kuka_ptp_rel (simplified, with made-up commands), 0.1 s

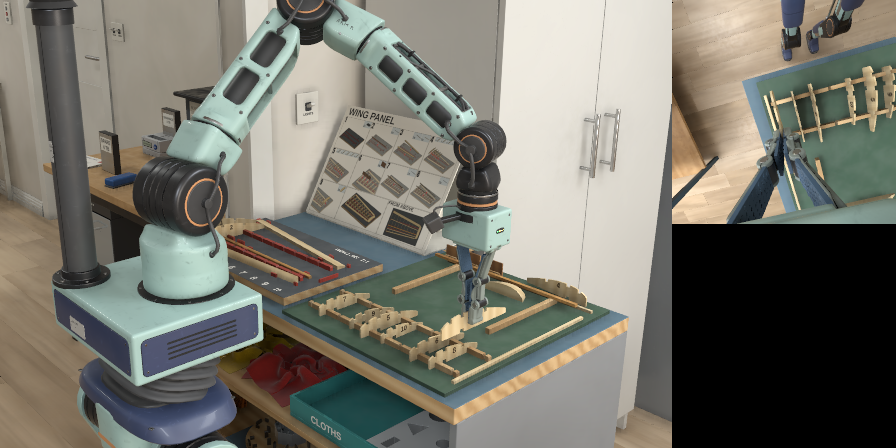R joints -9 41 -56 110 44 52 -70, 411 -256 108, 0 0 -100, 0 100 0, 2. Torso joints 430. Base. Camera -592 -1081 701, 62 72 -33, 76 -65 -1

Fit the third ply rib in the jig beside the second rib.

PTP_REL {A1 -3.87, A2 -1.16, A3 -1.23, A4 1.78, A5 -0.37, A6 -0.36, A7 2.20}
GRIP(0.0)
